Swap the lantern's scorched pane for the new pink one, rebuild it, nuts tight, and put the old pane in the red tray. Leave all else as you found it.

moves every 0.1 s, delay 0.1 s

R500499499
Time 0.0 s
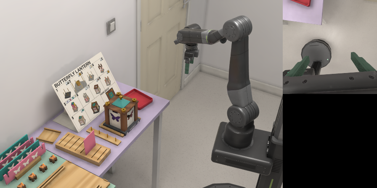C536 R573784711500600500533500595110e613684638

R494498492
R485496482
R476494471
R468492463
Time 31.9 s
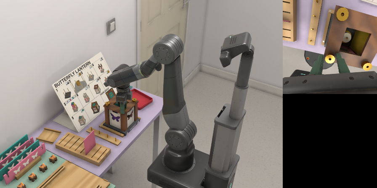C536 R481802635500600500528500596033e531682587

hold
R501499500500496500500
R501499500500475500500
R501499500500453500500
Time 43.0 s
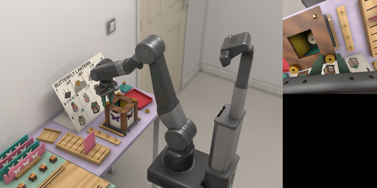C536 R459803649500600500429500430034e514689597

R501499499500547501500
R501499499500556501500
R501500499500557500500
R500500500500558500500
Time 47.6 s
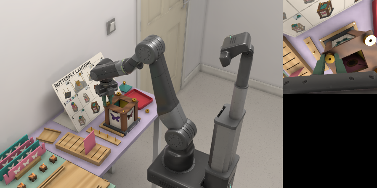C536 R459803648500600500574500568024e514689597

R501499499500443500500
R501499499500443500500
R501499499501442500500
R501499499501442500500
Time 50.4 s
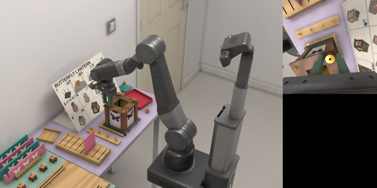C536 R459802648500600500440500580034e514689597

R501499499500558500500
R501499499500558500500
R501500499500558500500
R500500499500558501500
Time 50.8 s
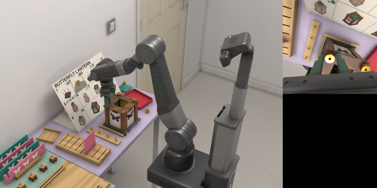C536 R459802648500600500523500597034e514689597

R501499500500558501500
R501499500499558500500
R501499499499558500500
R501500499500557500500
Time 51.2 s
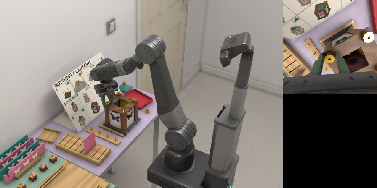C536 R459802648500600500590500543034e514689597

R501499499500557500500
R500499499500558501500
R501499500500558501500
R501500500500558500500
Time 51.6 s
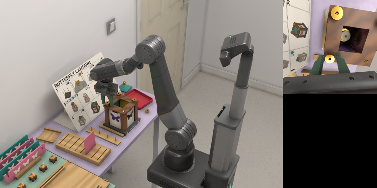C536 R459802648500600500591500458034e514689597

R501500500500558500500
R501499499500558500500
R501499499500558501500
R500499499500553501466
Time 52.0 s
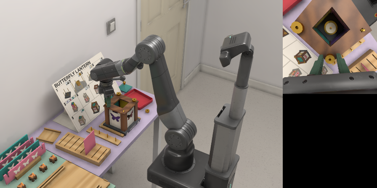C536 R459803648500600500524500403034e514689597

R501499499500533500500
hold
R501500500500502500500
hold
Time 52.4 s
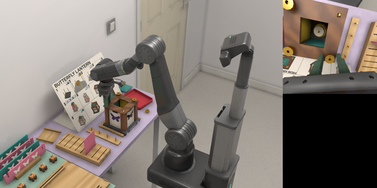C536 R459802648500600500474500404034e514689597

hold
hold
hold
R501500499500475500500
R501500499500450500500
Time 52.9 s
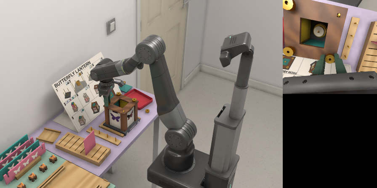C536 R459802648500600500478500402024e514689597

R501500499500443500500
R501499499500443500500
R501499499500442500500
R501499499500442500500
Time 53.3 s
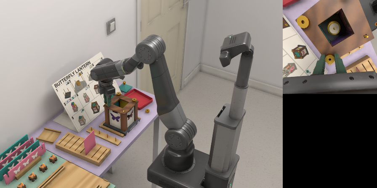C536 R459802648500600500560500420024e514689597

R501499499501442500500
R501499499501442500500
R501499499500442500500
R501499499500442500500
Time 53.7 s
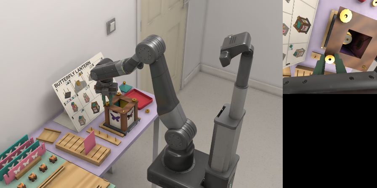C536 R459802649500600500600500497024e514689597

R501499499500442500500
R501499499500442500500
R501499499501442500500
R502499499501442500500
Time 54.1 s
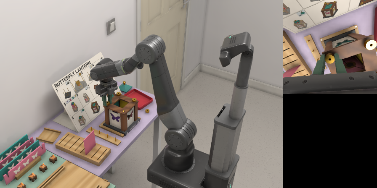C536 R459802648500600500566500575024e514689597

R502499499501442500500
R502499499501443499500
R502499499501443499500
R502499499501442500500
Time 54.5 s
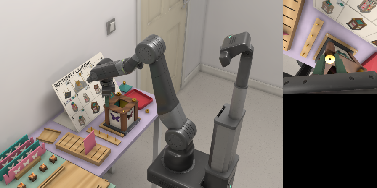C536 R459802648500600500484500599024e514689597

R502499500501442500500
R502499500501442500500
R502499500501442500500
R501499500501442500500
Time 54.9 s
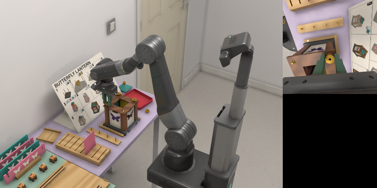C536 R459802648500600500413500550024e514689597

R501499500501442500500
R501499500501442500500
R501499500501442500500
R501499500501446500510
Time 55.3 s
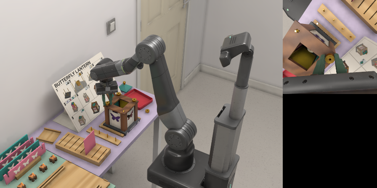C536 R459802648500600500407500464024e514689597

R501499500501467500500
R501499500500489500500
hold
R501500499500504500500
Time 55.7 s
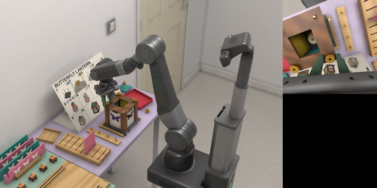C536 R459802648500600500429500430034e514689597

R501500499500525500500
R501499499500547500500
R501499500500556500500
R501500500500558500500
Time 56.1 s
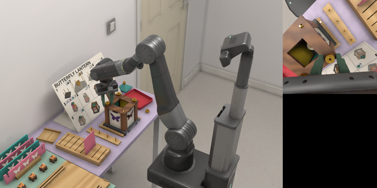C536 R459802648500600500404500471034e514689597

R500500499500558500500
R501500499500558500500
R501499499500558500500
R501499500500558500500
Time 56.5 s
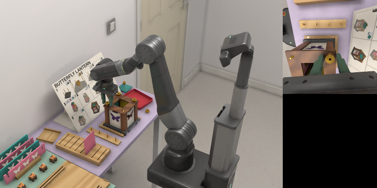C536 R459802648500600500417500556034e514689597

R501500500500558500500
R501500499500558500500
R501500499500558500500
R500499499500554501466
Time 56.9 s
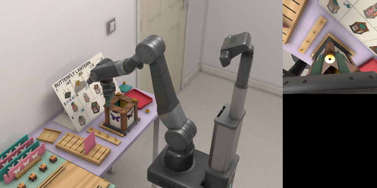C536 R459802648500600500491500600034e514689597

R501499500500534501500
R501499500
hold
R500500499500500500500
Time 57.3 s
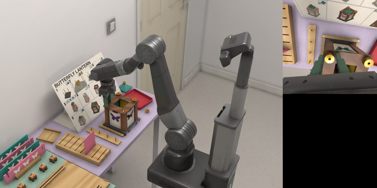C536 R459802648499600500532500595023e514689597

hold
R501500499500496500500
R501500499500475500500
R501500499500453500500
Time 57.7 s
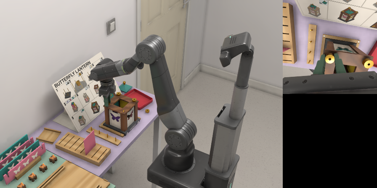C536 R459802648499600500524500597022e514689597

R501499499500444499500
R501499499501442499500
R501499499501442500500
R501499499500442500500
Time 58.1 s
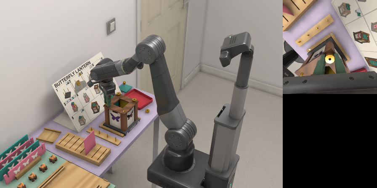C536 R459802648500600500443500582022e514689597

R501499499501442500500
R501499499501442500500
R501499499500442500500
R501499499500442500500
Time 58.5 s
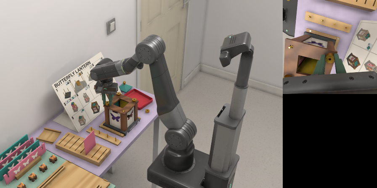C536 R459802648500600500400500508022e514689597

R501499499500442500500
R501499499500446500500
R501497499500466501500
R501495499
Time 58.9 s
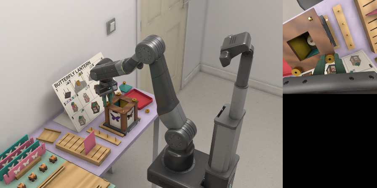C536 R459802648500600500426500433022e514689597

hold
hold
hold
R501495500
R500490498500502500500
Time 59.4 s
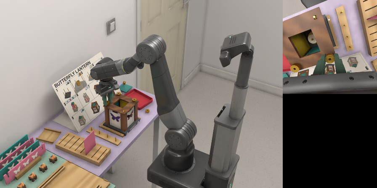C536 R459801648499600500429499430022e515689597

R492480492501511500500
R481475484500522500500
R470488475500529500500
R464509469500532500500
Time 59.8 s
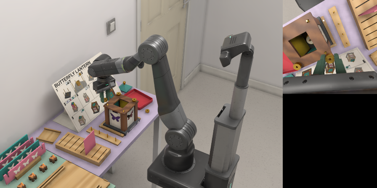C536 R455794645499600500417500443022e516687594

R463525469500532500500
R467534473499532500500
R472541477499533501500
R477545481500533501500
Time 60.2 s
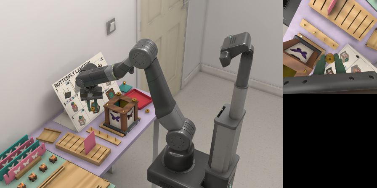C536 R440803632501600500401501489022e504692592

R483549485500532501500
R488551488500531501500
R493546493500526501500
R497538497500518500500
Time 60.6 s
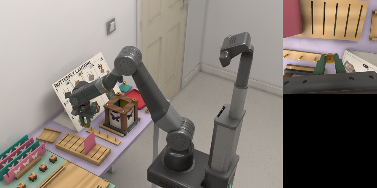C536 R431825625500600500407500537022e489701592

R500526499500509500500
R501516500
R501511500
R501509500500500500518
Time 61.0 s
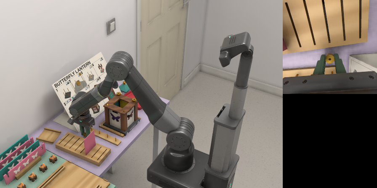C536 R430837624500600500415500553022e481707594

R501505500
hold
hold
hold
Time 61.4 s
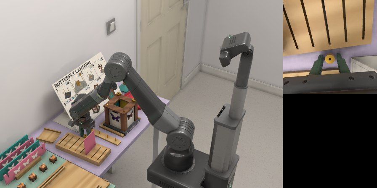C536 R430840624500600500415500553040e479709594

hold
R501491500
R501481500500503500500
R502473500500520501500
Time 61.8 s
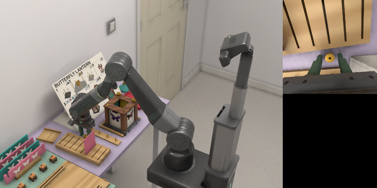C536 R430838624500600500415500553040e480708594

R502469501500539501500
R503465502500549500500
R505464504500553500500
R507464506499554500500
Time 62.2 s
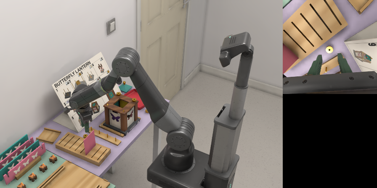C536 R431824625500600501460499592040e488702592

R508464508499554500500
R510466510500555500500
R513468512500555500500
R515469514500554500500
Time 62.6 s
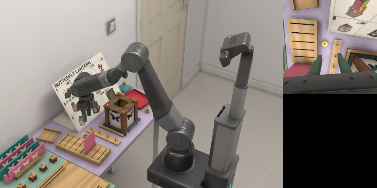C536 R434808629500600500542500591040e498695591

R517472517500554500500
R519475519499554500500
R521478521499554500500
R523481523500554500500
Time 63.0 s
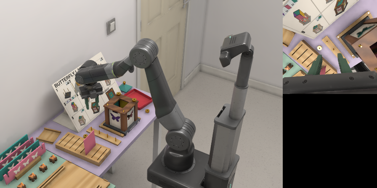C536 R442797637500600500595500531040e507691592

R524485524500554500500
R525489524500554500500
R526492525500554500500
R526495526500554500500
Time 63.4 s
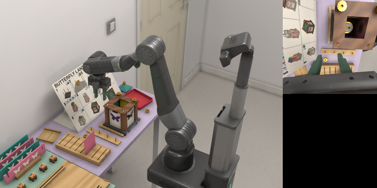C536 R452791648500600500587500450040e514688595

R526497526500554500500
R526501526500554499500
R525504525500554499500
R524508525501554500500
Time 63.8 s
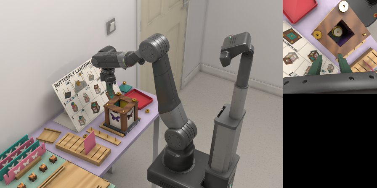C536 R463791660500600499522499402040e518688599

R524511524501551500500
R520514519500537500500
R514516513500522500500
R507510506501510500500
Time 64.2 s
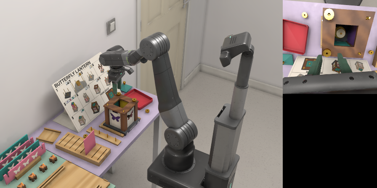C536 R472796670500600499458499409040e518689605

R503503501
hold
R500499499500500500500
R500501499
